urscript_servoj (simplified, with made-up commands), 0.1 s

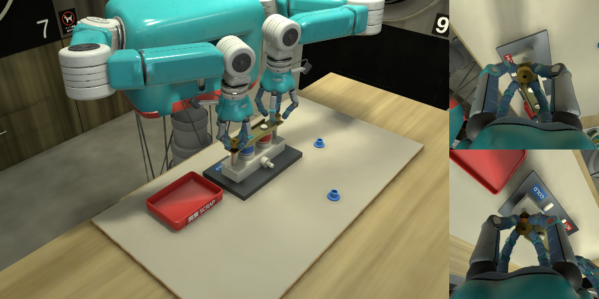R joints 98 44 -76 105 -80 87 156, 423 -94 911, 0 0 -100, -26 97 0, 22, tips 0 -18 123, 17 0 123, 0 17 123, -18 0 123. L joints 95 38 -69 110 -82 93 134, 379 59 918, 0 0 -100, 74 67 0, 34, tips 0 24 123, 23 0 123, 0 -24 123, -24 0 124. Torso joints 340. Base. Camera 1110 -539 1477, -69 42 -58, 52 85 -1
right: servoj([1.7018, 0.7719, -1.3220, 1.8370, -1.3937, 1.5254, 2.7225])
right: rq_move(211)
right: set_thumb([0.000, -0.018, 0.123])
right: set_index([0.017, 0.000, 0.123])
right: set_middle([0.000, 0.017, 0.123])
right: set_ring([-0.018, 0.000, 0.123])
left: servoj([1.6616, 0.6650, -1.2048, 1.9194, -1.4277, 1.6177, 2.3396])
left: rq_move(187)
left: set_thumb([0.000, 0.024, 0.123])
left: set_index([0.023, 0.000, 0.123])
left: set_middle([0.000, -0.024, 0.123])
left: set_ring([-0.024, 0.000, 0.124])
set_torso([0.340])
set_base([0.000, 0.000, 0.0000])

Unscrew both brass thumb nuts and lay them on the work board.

right: servoj([1.6838, 0.7658, -1.2967, 1.8356, -1.4043, 1.5467, 2.3339])
right: rq_move(242)
right: set_thumb([0.000, -0.009, 0.119])
right: set_index([0.007, 0.000, 0.118])
right: set_middle([0.000, 0.005, 0.118])
right: set_ring([-0.008, 0.000, 0.118])
left: servoj([1.6523, 0.6628, -1.1794, 1.9163, -1.4290, 1.6420, 1.9375])
left: rq_move(186)
left: set_index([0.024, 0.000, 0.123])
left: set_ring([-0.024, 0.000, 0.123])
